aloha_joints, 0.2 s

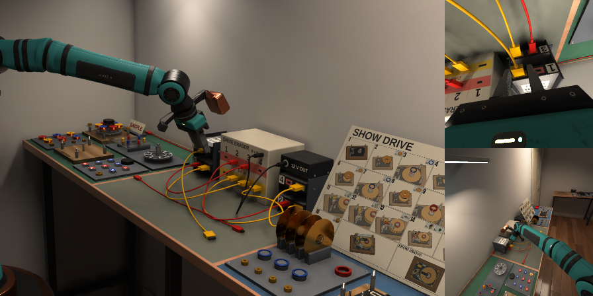R joints 53 5 97 21 56 -46, 547 -546 108, 46 -13 -88, 27 96 0, 33. Camera -765 -1618 576, 77 58 -27, 61 -79 3
[0.933, 0.086, 1.698, 0.360, 0.983, -0.809, 0.30]

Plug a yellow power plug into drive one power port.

[0.936, 0.084, 1.701, 0.367, 0.979, -0.815, 0.30]
